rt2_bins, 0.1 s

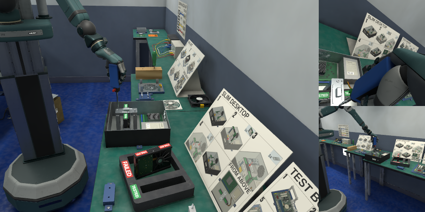R 605 417 265, 7 9 -99, 83 55 10, 35, tips 7 17 123, 27 65 125, 5 69 126. Base. Camera 1580 168 661, -80 37 -47, 41 91 2

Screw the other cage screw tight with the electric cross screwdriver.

0 128 128 125 128 128 128 204 128 128 128 128 128 128 128 128 128 128 128 128
